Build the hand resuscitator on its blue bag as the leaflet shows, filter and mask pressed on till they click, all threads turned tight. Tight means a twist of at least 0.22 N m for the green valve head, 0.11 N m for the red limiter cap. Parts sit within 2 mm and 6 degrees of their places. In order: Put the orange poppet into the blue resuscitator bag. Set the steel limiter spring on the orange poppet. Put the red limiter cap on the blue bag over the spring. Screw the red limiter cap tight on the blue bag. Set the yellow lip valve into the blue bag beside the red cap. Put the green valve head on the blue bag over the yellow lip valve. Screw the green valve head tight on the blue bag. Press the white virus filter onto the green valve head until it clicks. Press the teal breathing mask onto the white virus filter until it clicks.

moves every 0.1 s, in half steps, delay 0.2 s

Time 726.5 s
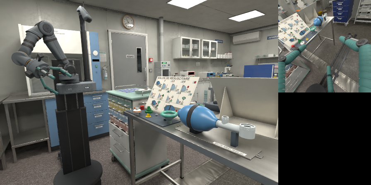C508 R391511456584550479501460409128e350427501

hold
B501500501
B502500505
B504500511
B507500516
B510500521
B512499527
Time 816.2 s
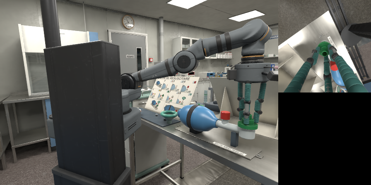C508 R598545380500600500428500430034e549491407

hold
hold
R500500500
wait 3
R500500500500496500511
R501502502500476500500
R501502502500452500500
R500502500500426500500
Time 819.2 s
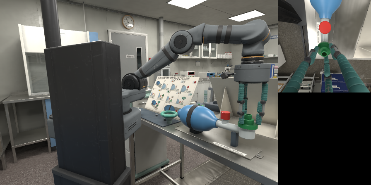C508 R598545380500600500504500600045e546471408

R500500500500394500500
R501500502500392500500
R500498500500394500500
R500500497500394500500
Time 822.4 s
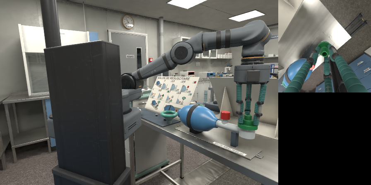C508 R598546380500600500517500401035e547483408

R501500502500612500500
R501500502500614500500
R501500502500608500500
R501500502500588500500
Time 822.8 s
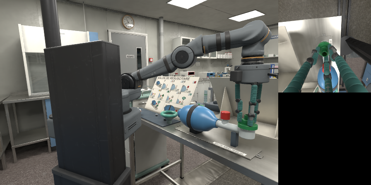C508 R598546380500600500447500415035e548488407

R501500502500562500500
R501500502500534500500e509520495
hold
hold
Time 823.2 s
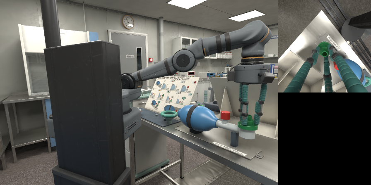C508 R598546380500600500413500450035e549491407

hold
R501500502500476500511
R501500502500450500500
R501500502500422500500
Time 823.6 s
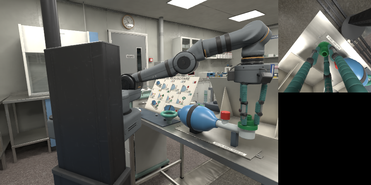C508 R598546380500600500419500441038e549492407

R500500497500402500500
R499500498500392500500
R499500498500390500500
R500500500500388500500
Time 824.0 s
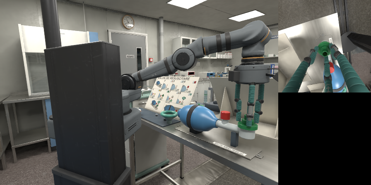C508 R598546380500600500479500402046e548487408

R500500500500388500500e500482500
R500498500500390500500
R500500500500390500500
R500500500500388500500
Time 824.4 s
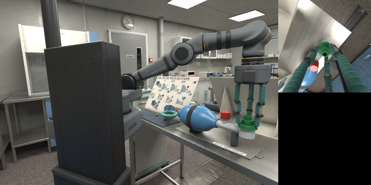C508 R598546380500600500558500418046e547482408

R500500500502388499500
R500498500502390499500e497488500
R499500498500390500500
R500500500500388500500
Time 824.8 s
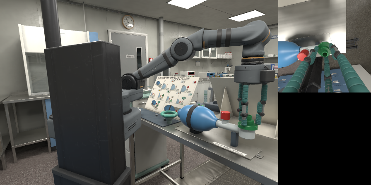C508 R598546380500600500599500487046e547478408

R500500500500388500500
R500500500500390500500
R500500500500390500500
R501498502500390500500e498488501
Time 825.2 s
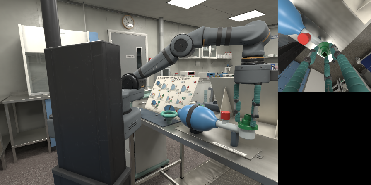C508 R598546380500600500576500565046e546474408

R502500499500390500500
R500500500500390500500
R500500500500388500500
R500500500500388500500
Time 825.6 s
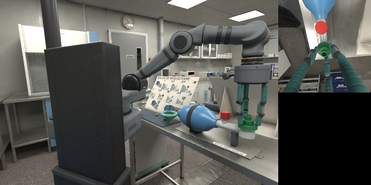C508 R598546380500600500515500599046e546471408

R500500500501390502500
R499498498501390502500e505496496
R500500500500390500500
R500500500500388500500
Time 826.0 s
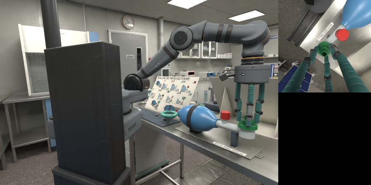C508 R598546380500600500429500571046e546469408

R500500500500392500500
R502500499500414500500
R500500500500438500500
R498500501500466500500
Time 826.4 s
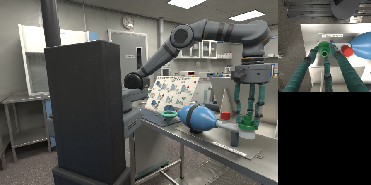C508 R598546380500600500400500508046e546466408

R500500500
hold
hold
R500500500500524500460
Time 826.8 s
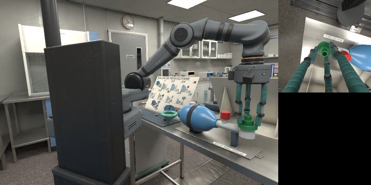C508 R598546380500600500400500498046e546466408

R500500500500548500460
R498500501500574500460
R500500500500594500461e497514503
R501500502500602500500
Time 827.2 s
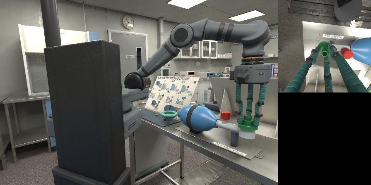C508 R598546380500600500405500530036e546466408

R501500502500602500500
R501500502500604500500
R501500502500604500500
R501500502500604500500e501518502
